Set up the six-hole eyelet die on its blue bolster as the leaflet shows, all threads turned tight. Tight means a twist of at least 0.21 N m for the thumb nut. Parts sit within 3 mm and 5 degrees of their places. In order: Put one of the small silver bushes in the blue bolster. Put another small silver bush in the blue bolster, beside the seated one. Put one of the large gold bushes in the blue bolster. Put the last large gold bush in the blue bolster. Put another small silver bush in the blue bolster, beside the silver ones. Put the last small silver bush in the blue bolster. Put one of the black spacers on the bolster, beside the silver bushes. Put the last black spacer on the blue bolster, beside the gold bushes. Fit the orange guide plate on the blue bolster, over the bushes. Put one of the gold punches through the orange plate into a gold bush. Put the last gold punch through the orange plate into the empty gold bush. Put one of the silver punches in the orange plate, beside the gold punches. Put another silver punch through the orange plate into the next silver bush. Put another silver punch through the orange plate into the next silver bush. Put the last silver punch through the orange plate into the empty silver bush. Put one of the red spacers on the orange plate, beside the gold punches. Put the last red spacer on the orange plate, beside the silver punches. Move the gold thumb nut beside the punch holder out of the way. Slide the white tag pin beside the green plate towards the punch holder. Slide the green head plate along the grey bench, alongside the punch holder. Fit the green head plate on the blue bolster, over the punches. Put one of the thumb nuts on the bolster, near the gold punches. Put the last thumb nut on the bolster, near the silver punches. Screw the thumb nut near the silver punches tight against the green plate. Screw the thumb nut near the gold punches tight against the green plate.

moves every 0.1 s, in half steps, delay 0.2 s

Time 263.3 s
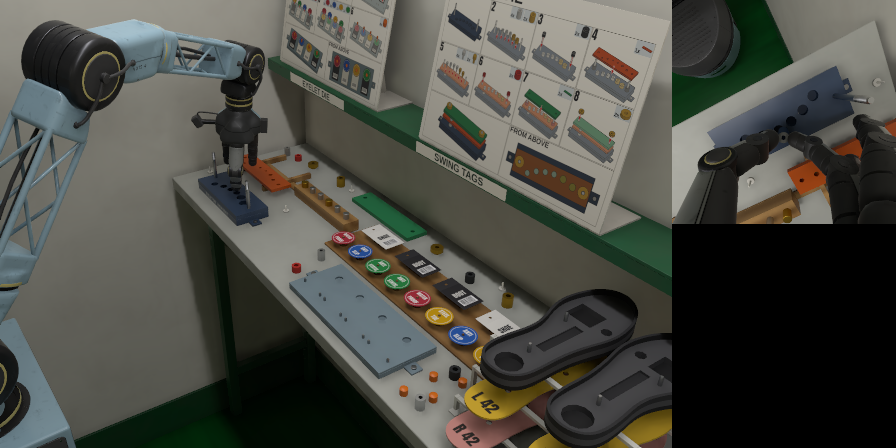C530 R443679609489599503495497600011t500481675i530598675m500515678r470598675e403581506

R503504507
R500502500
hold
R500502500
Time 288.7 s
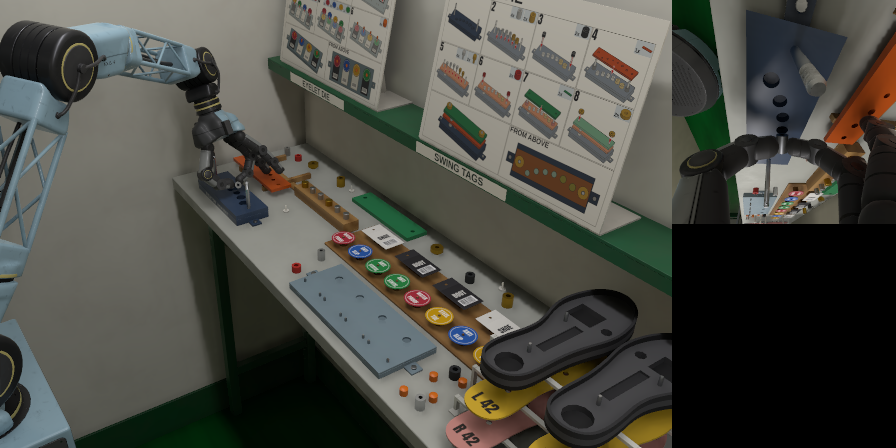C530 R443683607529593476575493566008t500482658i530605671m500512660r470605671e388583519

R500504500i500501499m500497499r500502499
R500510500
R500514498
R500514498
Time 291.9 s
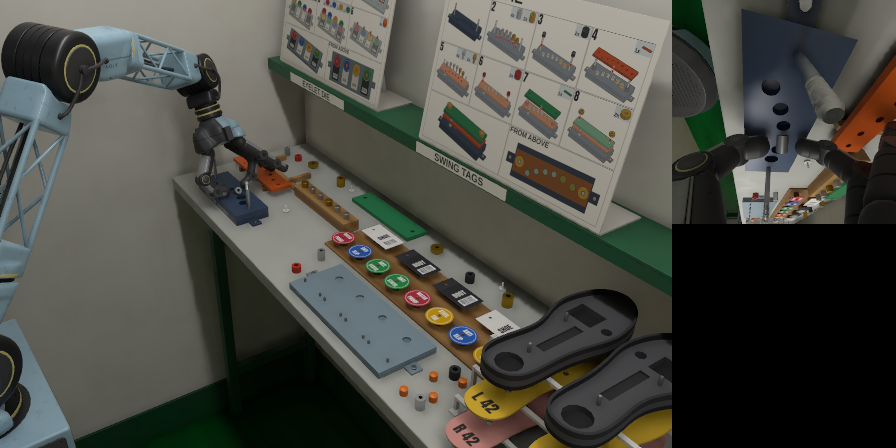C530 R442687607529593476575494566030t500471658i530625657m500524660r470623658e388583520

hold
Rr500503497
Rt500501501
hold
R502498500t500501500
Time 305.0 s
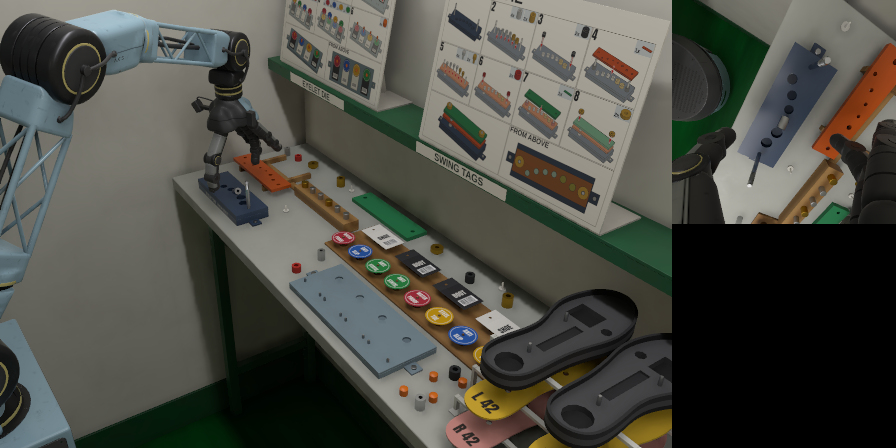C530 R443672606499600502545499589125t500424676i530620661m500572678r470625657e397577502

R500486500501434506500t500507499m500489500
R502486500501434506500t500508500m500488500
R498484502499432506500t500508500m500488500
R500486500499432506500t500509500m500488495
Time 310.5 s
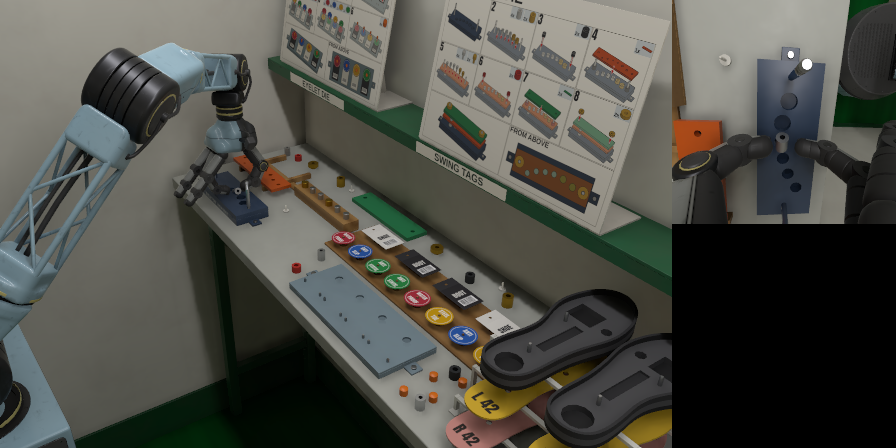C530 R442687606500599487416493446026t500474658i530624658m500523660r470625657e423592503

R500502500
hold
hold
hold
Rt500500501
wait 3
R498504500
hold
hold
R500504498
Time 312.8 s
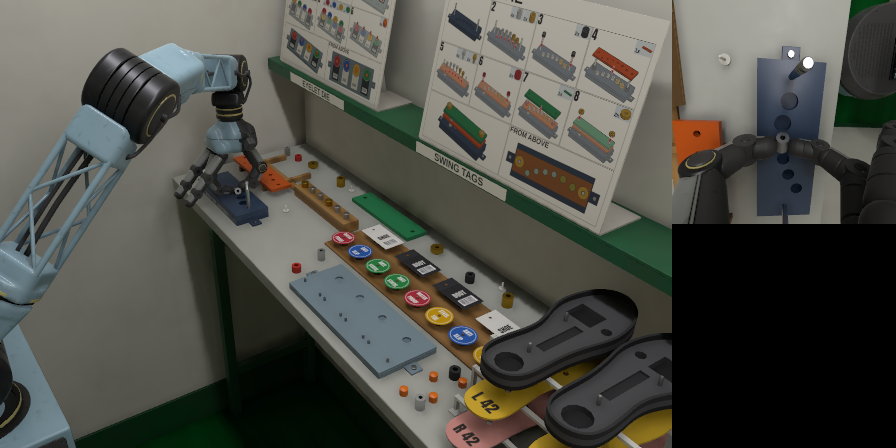C530 R442687606500599487416493446012t500480657i530624658m500515660r470625657e423592504

R500496500t500501499i500499501m500497498r500498502
R500492500i500496504m500499498r500494505
R500488500t500503499i500495505m500498499r500494505
R500486500t500502500i500495504m500498500r500495504
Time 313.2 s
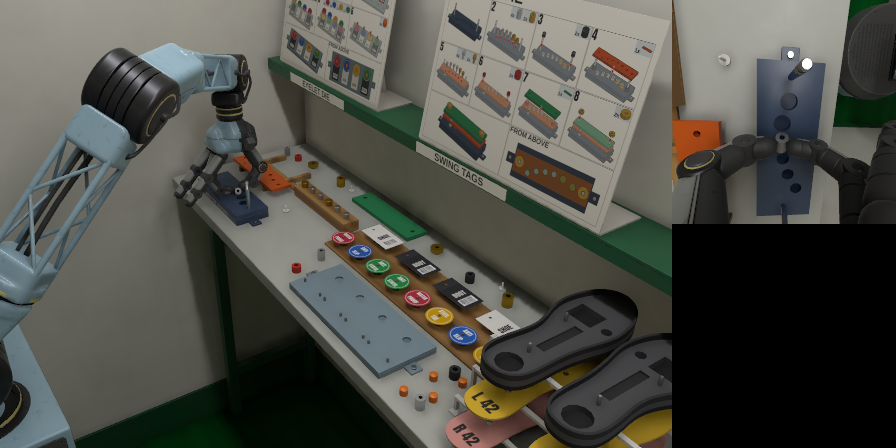C530 R442687606500599487416493446010t500479657i530623658m500513659r470624658e423592503

R500484500r500494504
R500486500r500494504
R500492500t500502500i500501499m500497499r500494504
Rr500496503
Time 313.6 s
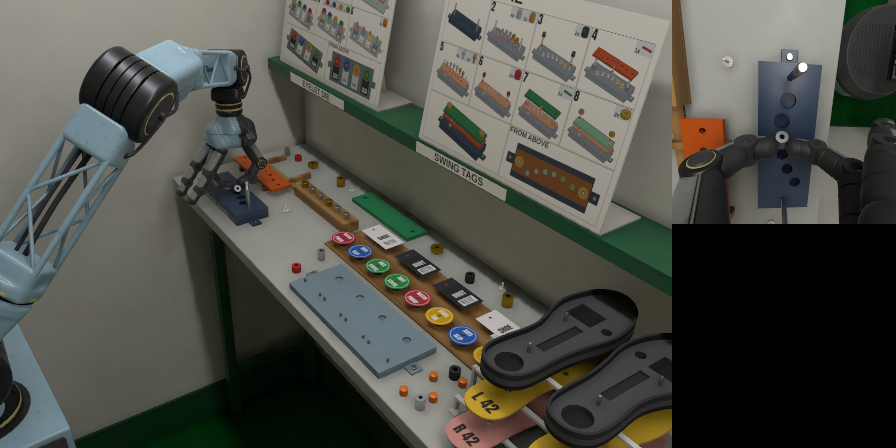C530 R442684606500599487416493446008t500481657i530615665m500512660r470616664e422591503

hold
Rt500503499
Rr500499501
Rm500496499r500499501
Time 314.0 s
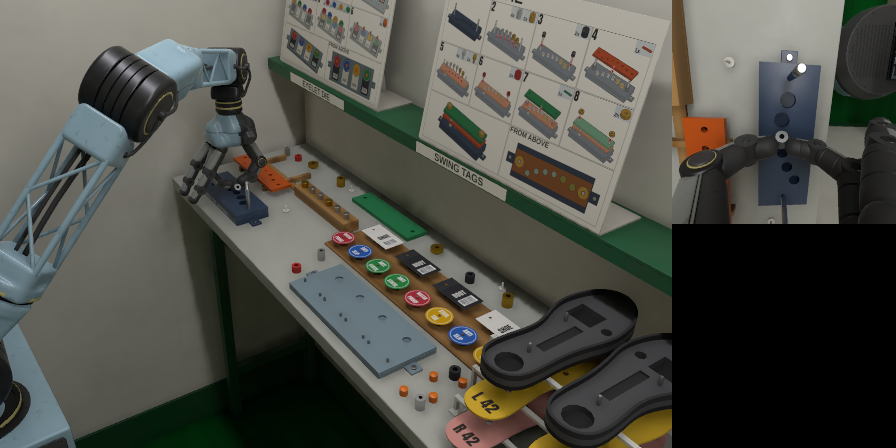C530 R442684606500599487416493446008t500481658i530613667m500512660r470611667e422591503

R500496498i500503498m500496498r500498501
R500486498
R505472497i500502498r500498501
R514454493494498499500
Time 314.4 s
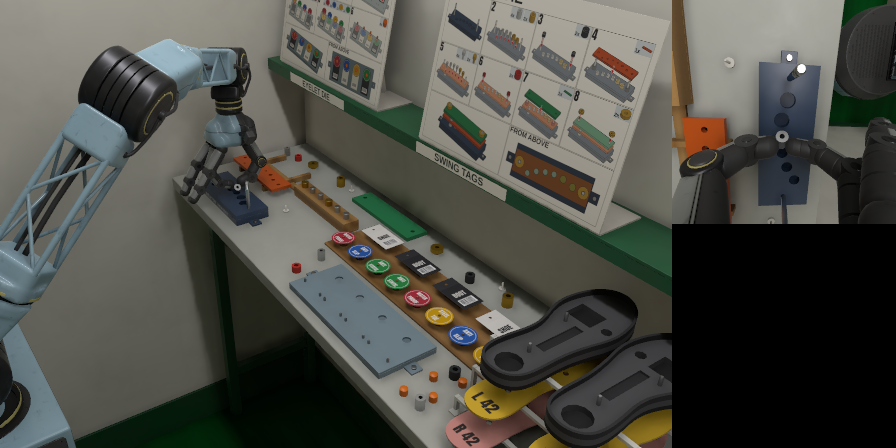C530 R442683606500599487416493446007t500481658i530614666m500512660r470609669e422591503

R528436485488496500500i500499500r500499501
R547424471478494497500i500495503m500495497r500498501
R567428455471494494500t500503498i500493505r500497502
R582466438462492488500t500504498i500492505m500494497r500496502
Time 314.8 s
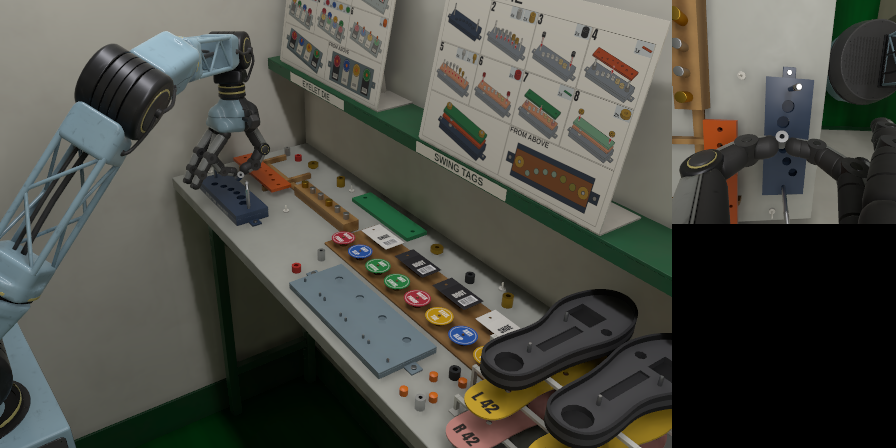C530 R445673603501598482417491445007t500481658i530614665m500512660r470608669e421590503

R591510425454492484500i500492505r500495503
R591546417451492482500e522538533
R583560415451494480500i500495503r500496502e523538527
R572566409454496478500
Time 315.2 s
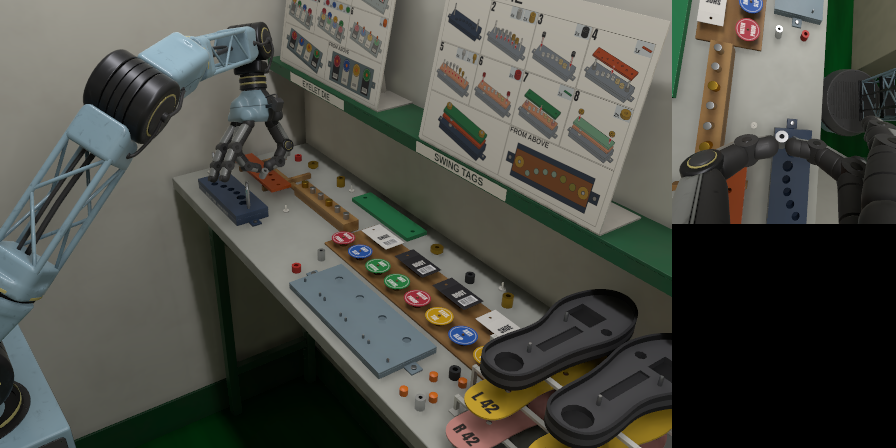C530 R462668589509590458419482444007t500481658i530605671m500512660r470603672e422594508

R558568406457496479500
R543564411467498483500
R528556422478498487500
R516546450488500491500
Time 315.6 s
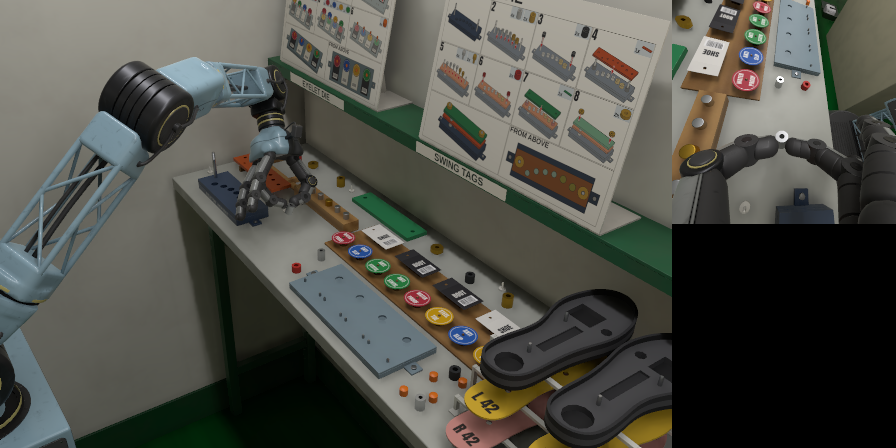C530 R476681570522571433418476448007t500481658i530602673m500512660r470600674e426599511

R507534475
R501522494
hold
hold
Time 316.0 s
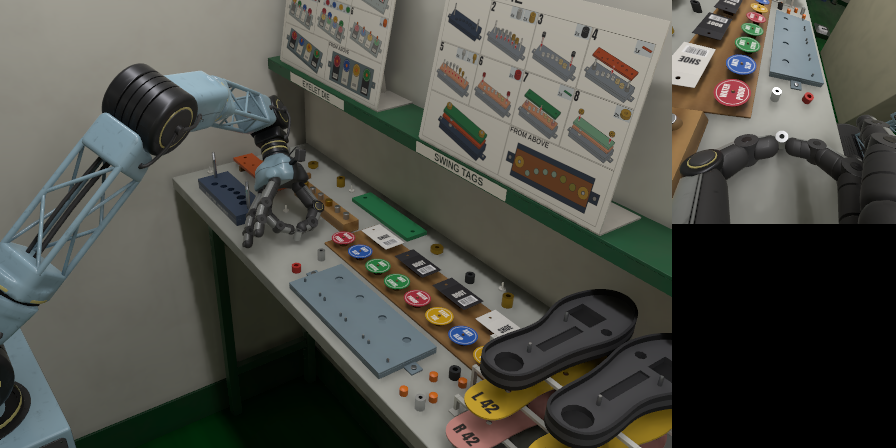C530 R479689562525565428417476450007t500481658i530601673m500512660r470600674e428600510

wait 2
R500502500
R500504500
R500506500
R500504500
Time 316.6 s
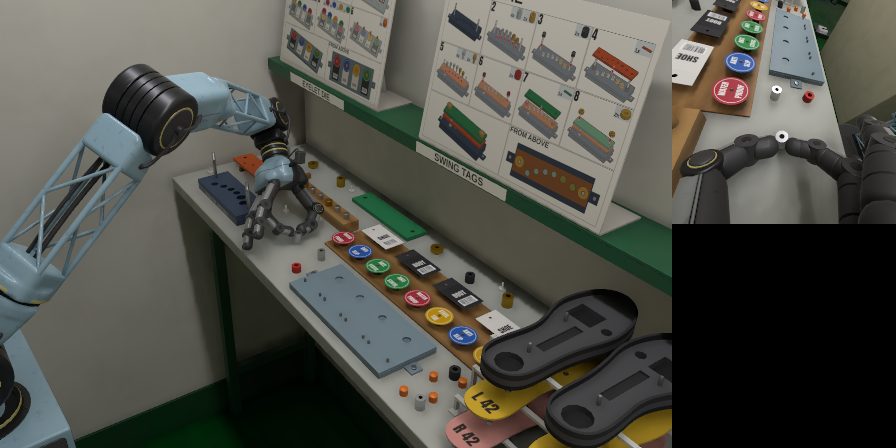C530 R479690561525565428417476450007t500481658i530601673m500512660r470600674e428600510

hold
hold
R500500500
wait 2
R500502500
hold
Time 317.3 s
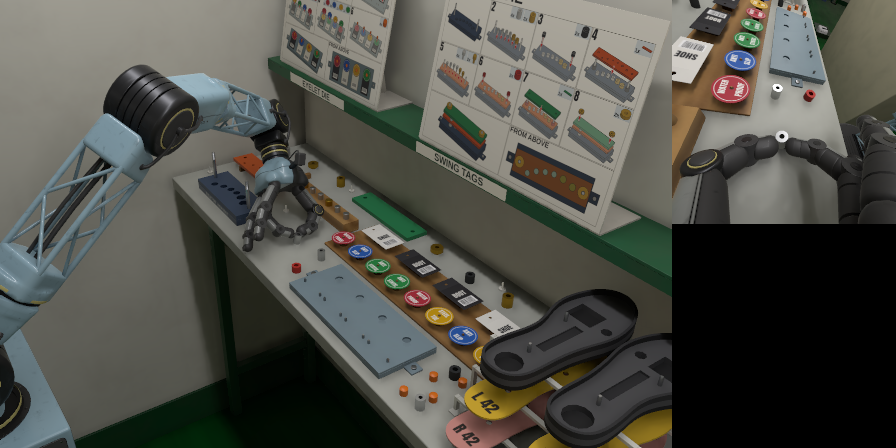C530 R479691562525565428417476450007t500481658i530601673m500512660r470600674e428601510

hold
hold
hold
Rt500502499m500497499
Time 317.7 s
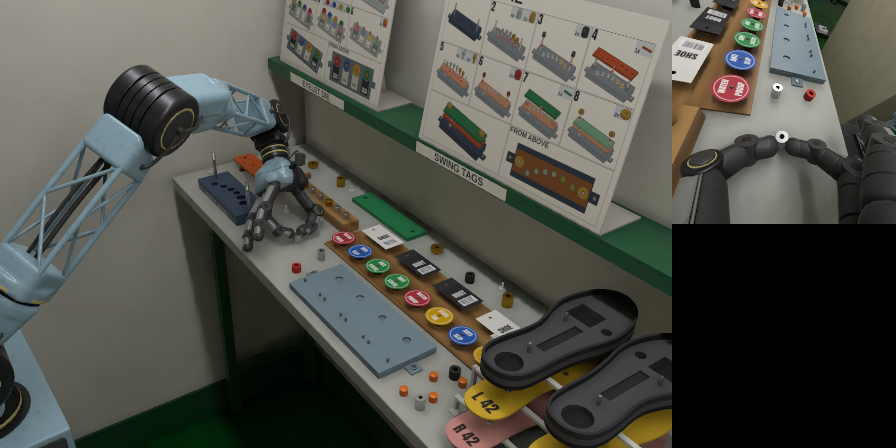C530 R479691562525565428417476450007t500481658i530601673m500512660r470600674e428601510

Rt500499500m500499500
Rm500501500
hold
Rt500498500m500502500
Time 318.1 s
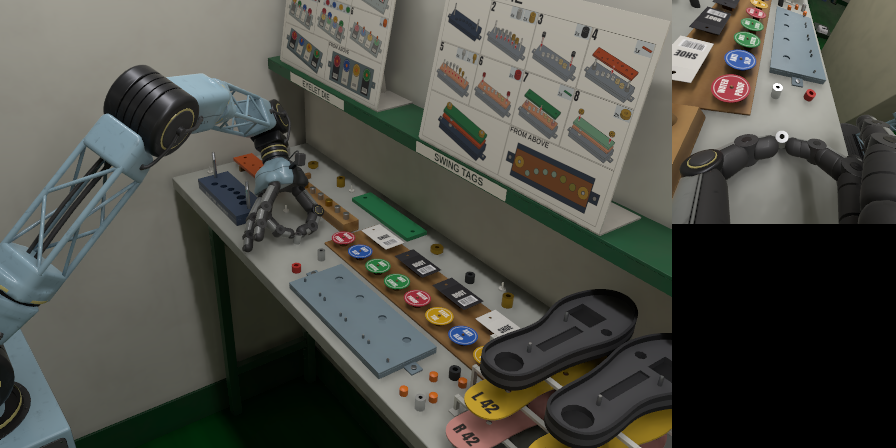C530 R479691562525565428417476450008t500481658i530601673m500512660r470600674e428601510

Rt500498500m500502500
Rt500495500i500502499m500506500r500502499
Rt500493500i500512493m500510500r500513493
Rt500490501i500516490m500512500r500518489
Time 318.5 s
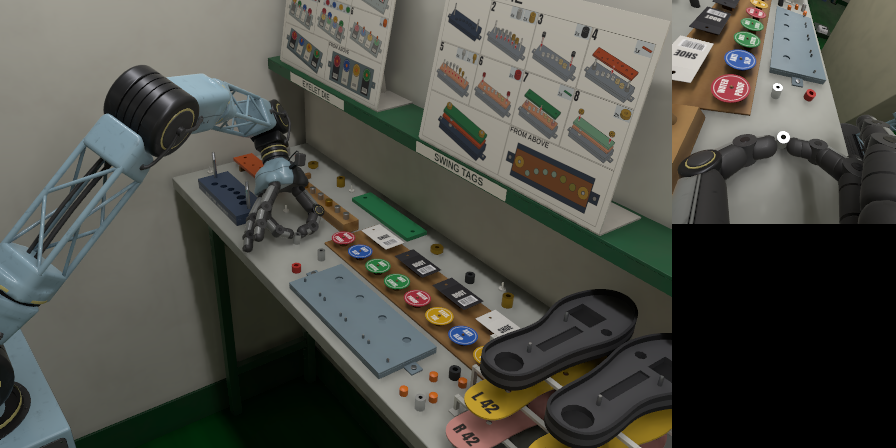C530 R479691562525565428417476450011t500479658i530601673m500514660r470600674e428601510

Rt500494500i500514490r500516489
Ri500509493r500511492
Rt500500499i500505496r500508493
Ri500504496
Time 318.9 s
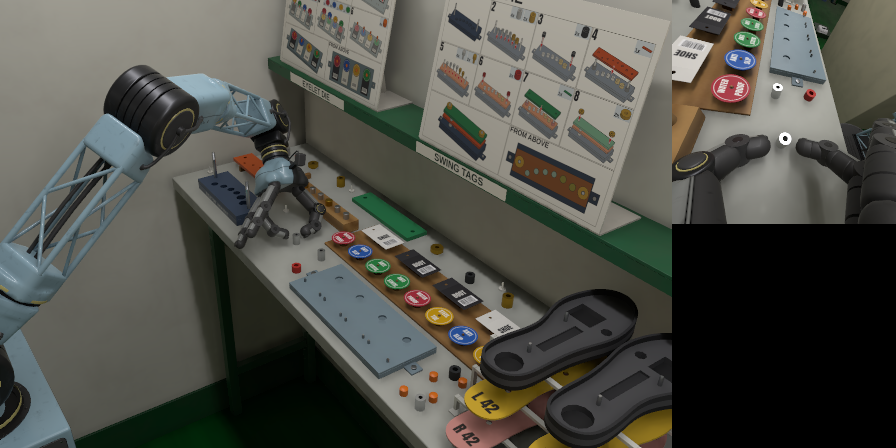C530 R479691562525565428417476450031t500471658i530616664m500525660r470617663e428601510

Ri500505496
Ri500506495r500502498
hold
hold
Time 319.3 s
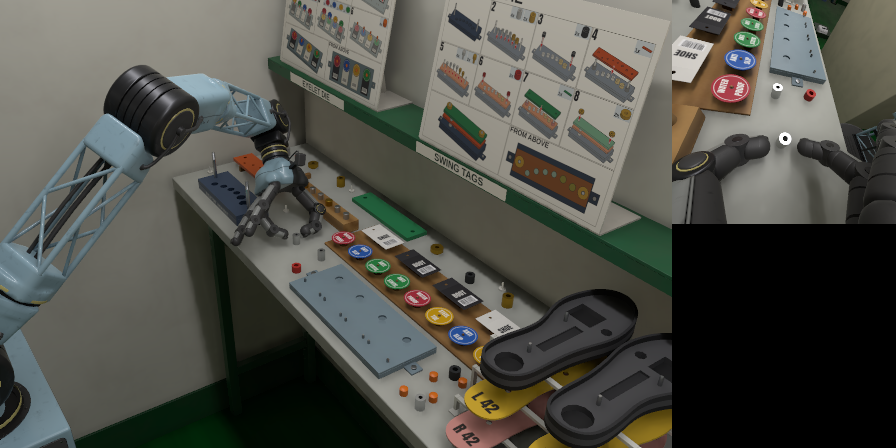C530 R479691562525565428417476450032t500471658i530621660m500526660r470624658e428601510

R500498500
hold
hold
hold
R500484498
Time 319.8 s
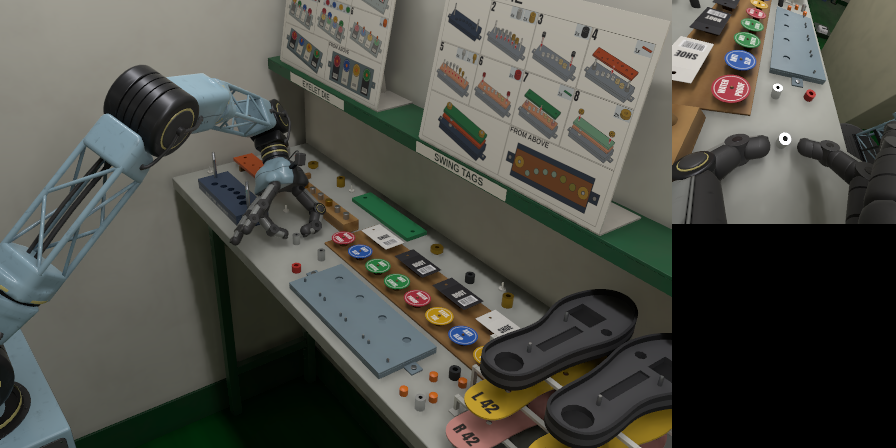C530 R479691562525565428417476450032t500471658i530625657m500526660r470625657e428601510

R500468498
R500462500507502504500
R500468500517504508500
R502474498530508512500e507470446
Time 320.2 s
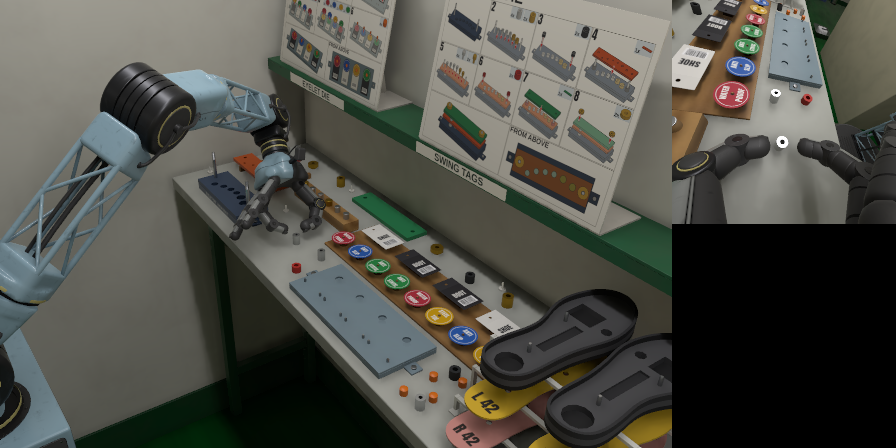C530 R479687561525565428417476450032t500471658i530625657m500526660r470625657e427599510

R500480498540512514500e509466428
R502486498544514513500
R500486498543514511500
R500486500533512507500
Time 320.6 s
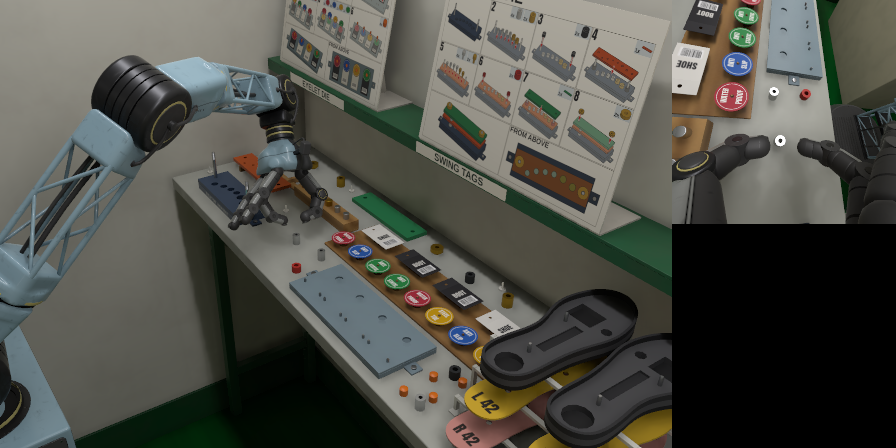C530 R479683562517579440416480450032t500471658i530625657m500526660r470625657e428594500

R500488500523508505500
R500492502512504502500
R500496498
hold
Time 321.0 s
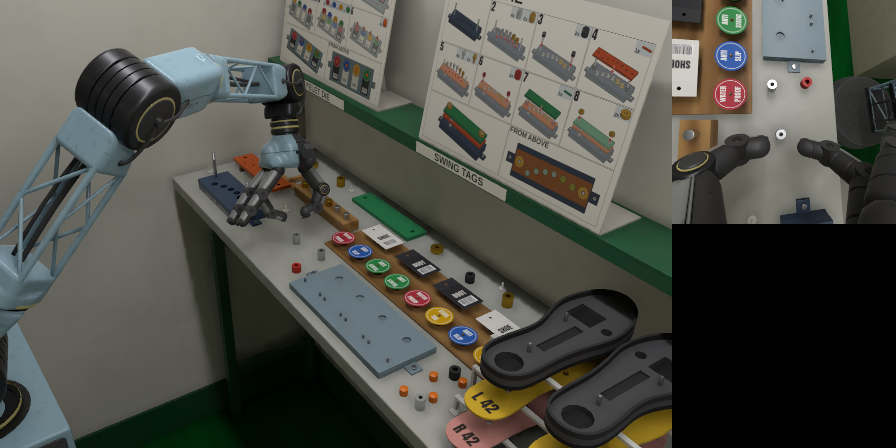C530 R479680562508591460413487453032t500471658i530625657m500526660r470625657e427588489

hold
Rt500500501
Rt500493508m500508507
Rt500474519m500527517
Rt500450519m500549518
Rt500448511m500554510
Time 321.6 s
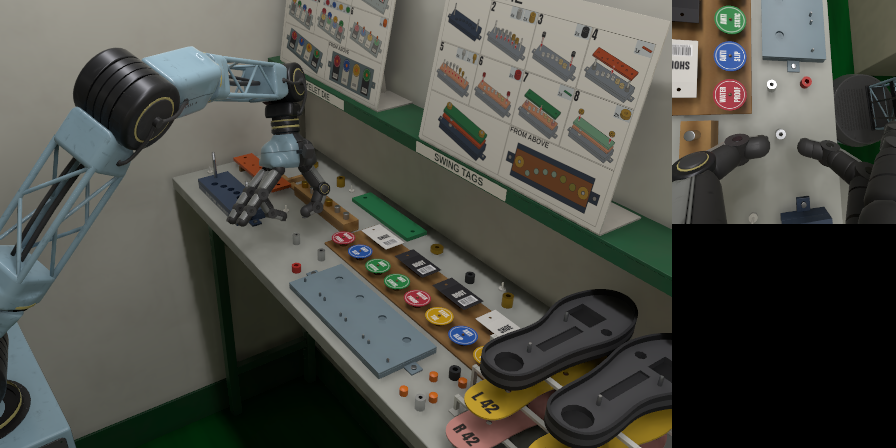C530 R479680562508592461412487453035t500470660i530625657m500528662r470625657e426587488

Rt500463502
Rt500482498m500518498
Rt500490498
Rt500494498
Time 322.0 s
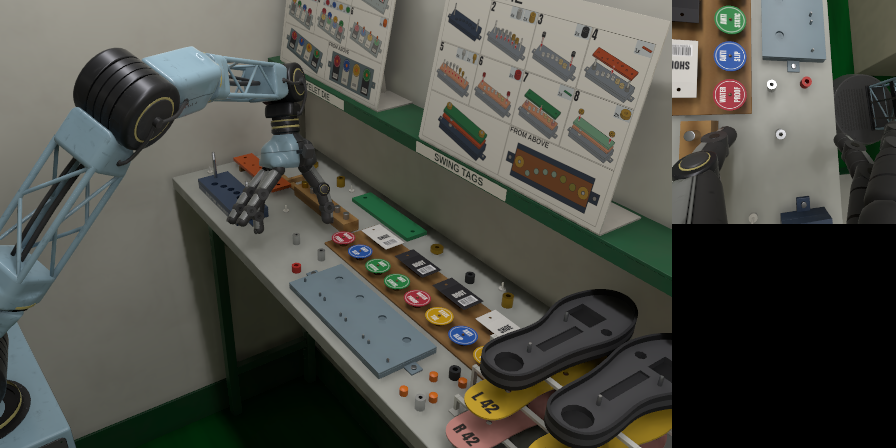C530 R479680562508592461412487453145t500418679i530625657m500585679r470625657e426587488

Rt500499499m500499500
R498498498499500496500t500504499m500495500
R495498495500500492500t500508500m500492500
R493502494497500483500t500509499m500490499
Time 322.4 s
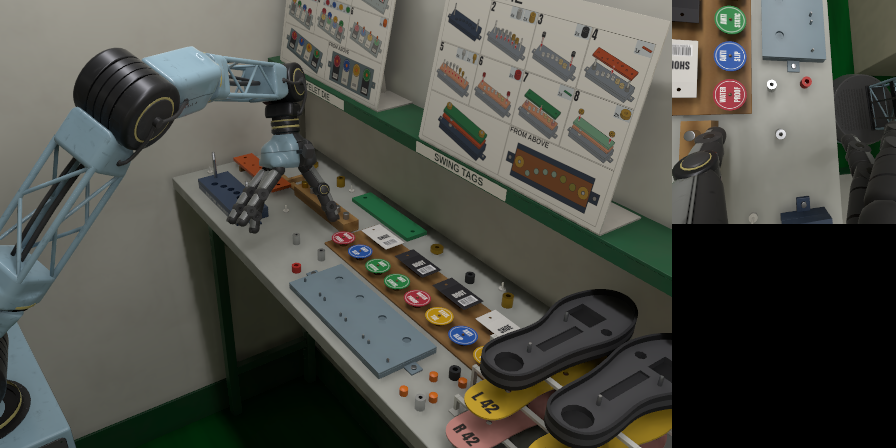C530 R479680562508592461412487453153t500409677i530625657m500590678r470625657e426587488

R493510494496500479500t500510499m500490499
R493514496498498481500t500509499m500490499
R495512497499498487500t500507500m500490500
R496506497t500506500m500489500
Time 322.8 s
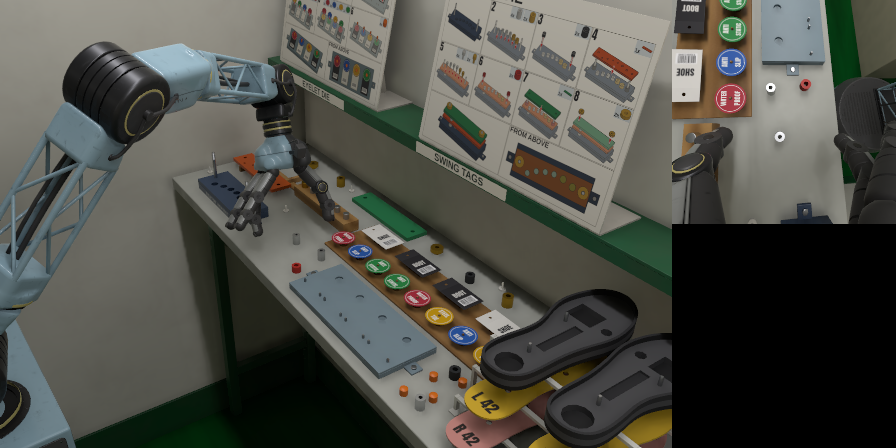C530 R478681561517590459412496454136t500419676i530625657m500578678r470625657e422585488

Rt500506500m500489500
Rt500507500m500489500
Rt500508500m500489500
Rt500508499m500488500
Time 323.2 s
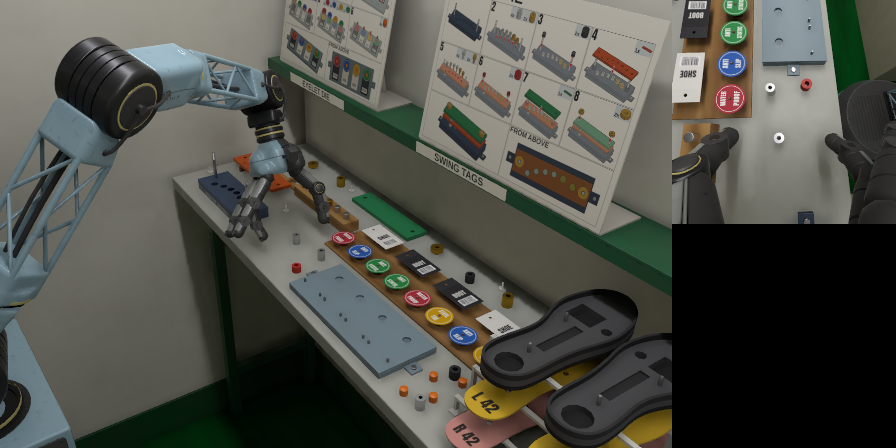C530 R477682561522588459412500453117t500427676i530625657m500567678r470625657e420583488

Rt500508500m500488500
Rt500509500m500488500
Rt500509500m500488500
Rt500509500m500488500
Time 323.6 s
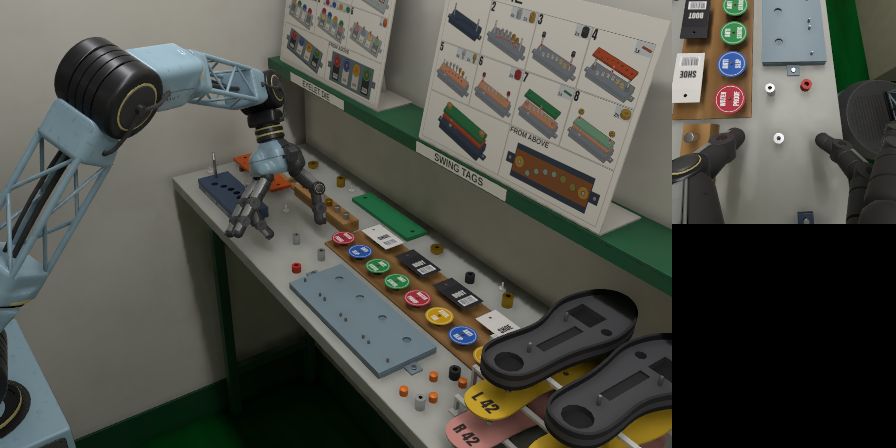C530 R477682561522588459412500453092t500436676i530625657m500551678r470625657e420583488

Rt500509500m500488500
Rt500509500m500488500
Rt500510500m500488500
Rt500511500m500489500
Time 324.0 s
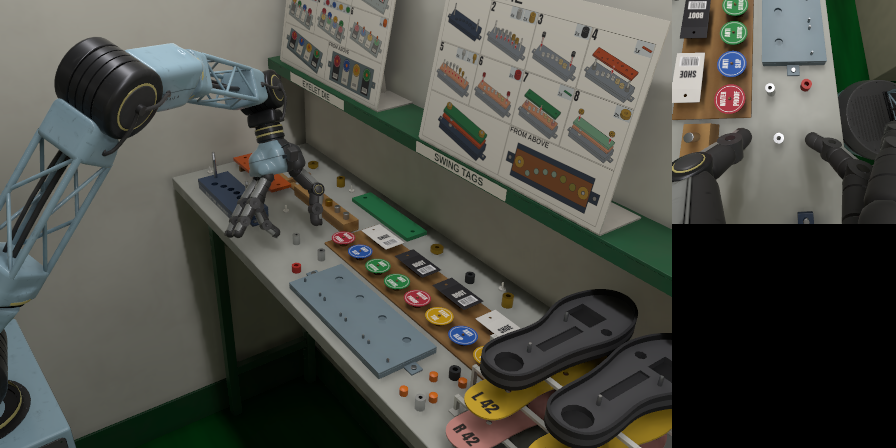C530 R477682561522588459412500453069t500445676i530625657m500537678r470625657e420583488

R504500501t500512500m500495500
R507500506t500512500m500495500
R509502506t500512500
R505500505t500512500
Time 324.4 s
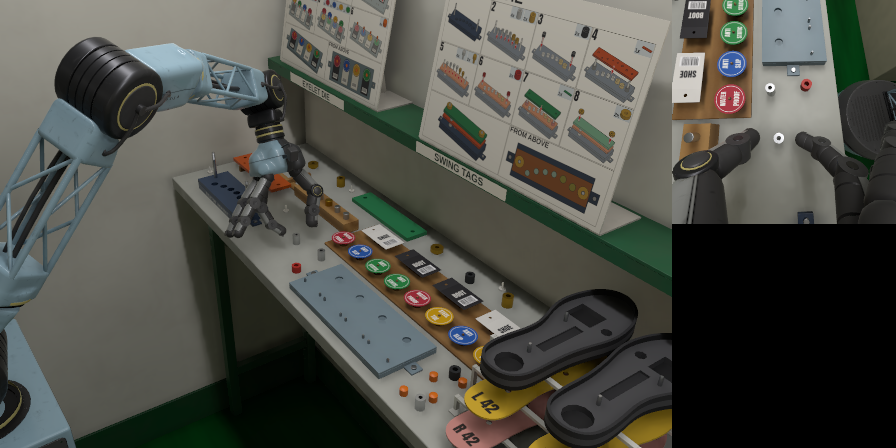C530 R478682561522588459412500453045t500457676i530625657m500525678r470625657e421583488

Rt500512500
Rt500503499i500499501m500494499r500499501
Rt500501500i500500499m500499500r500500501
Rt500503500m500501500
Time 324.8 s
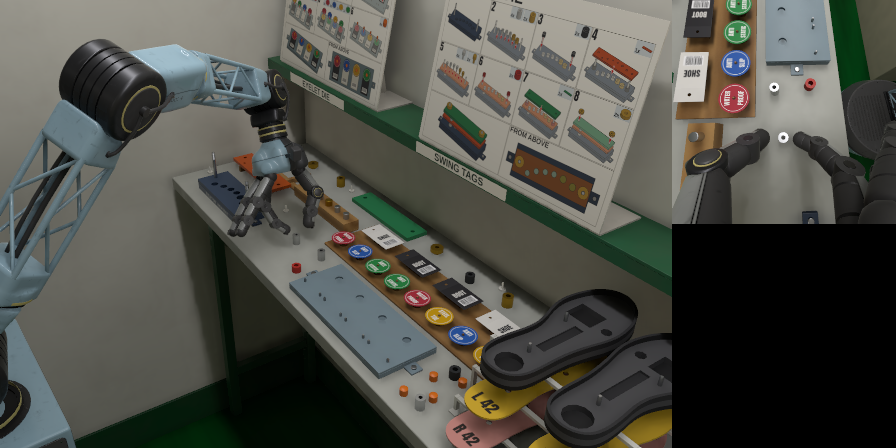C530 R479682562522588459412500453029t500470676i530625657m500522678r470625657e421584489

Rt500504499i500499500m500498499r500499501
R500502498t500501500i500503498m500502500r500499500
R500506500t500502500
R500512500r500504496
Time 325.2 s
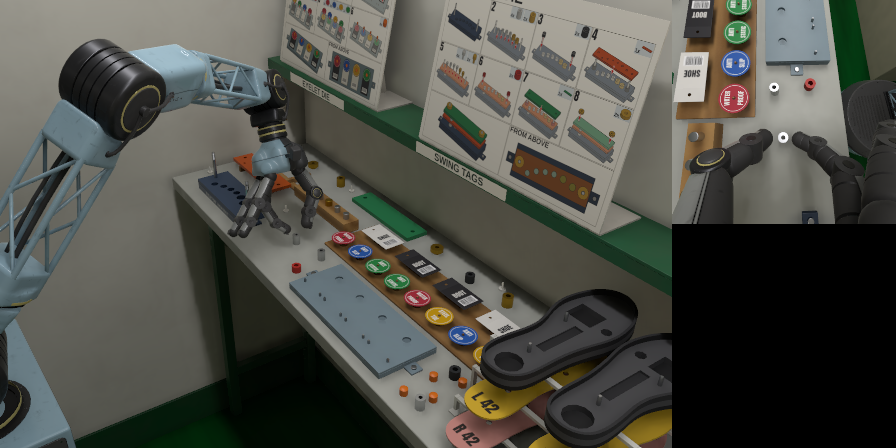C530 R479682562522588459412500453024t500474676i530620661m500521678r470623658e421584489

R500520500r500503497
R500524500r500503497
R500524500r500503497
R500518500r500503497
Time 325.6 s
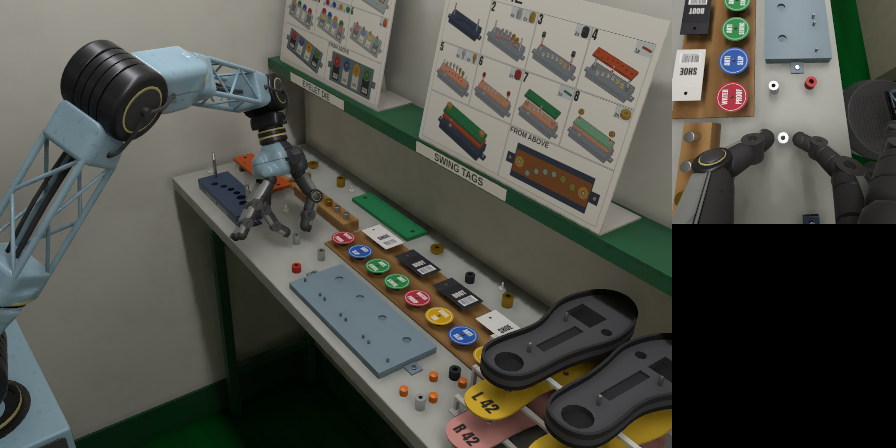C530 R479685562522588459412500453024t500475676i530624657m500522678r470620661e422585490

R500512498r500503497
R500508500
R500504500r500503497
hold
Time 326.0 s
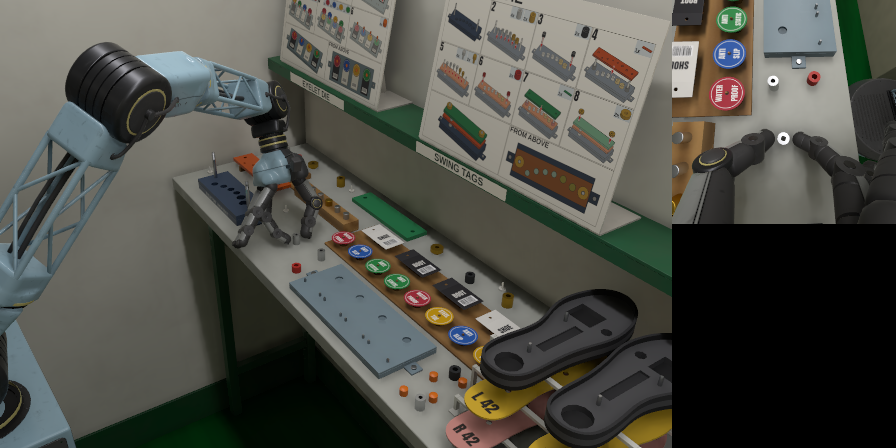C530 R479689562522588459412500453023t500475676i530625657m500522678r470618663e423586490

hold
R500502500
R500504500r500506495
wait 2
Rr500505496
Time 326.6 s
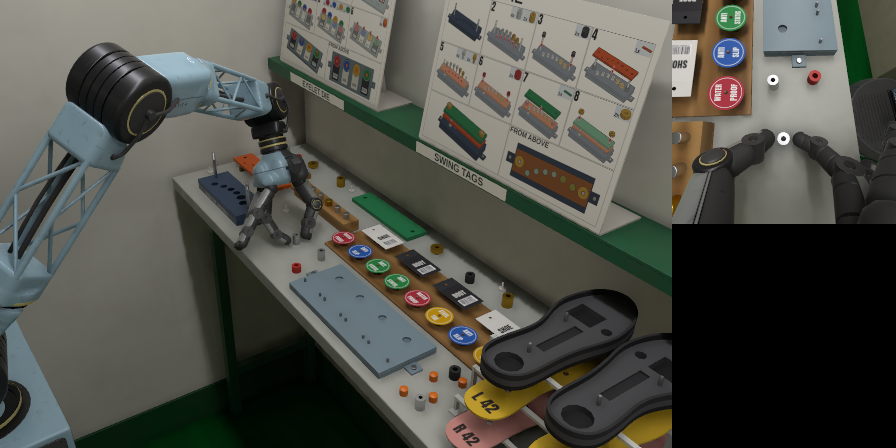C530 R479689562522588459412500453023t500476676i530625657m500522678r470616665e423586490

Rr500505496
Rr500505496
Rr500504496
R500502500r500503497
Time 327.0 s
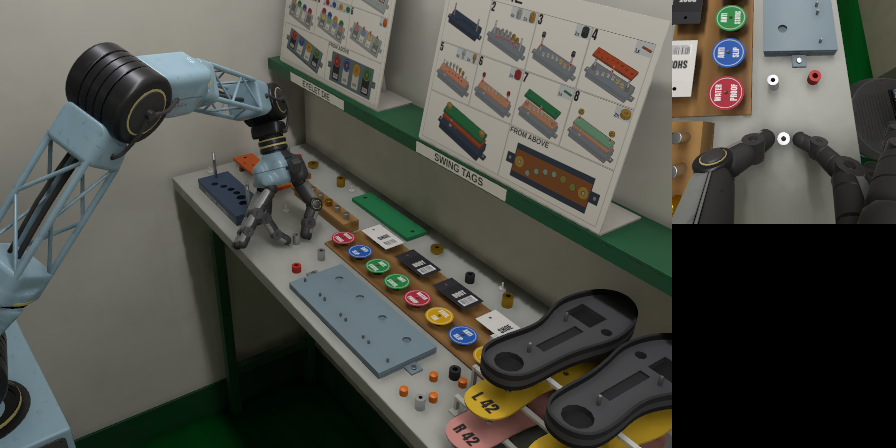C530 R479689562523588459412501453023t500476676i530625657m500522678r470620661e423586490

R500496500t500500501
R500490500
R500490500
hold
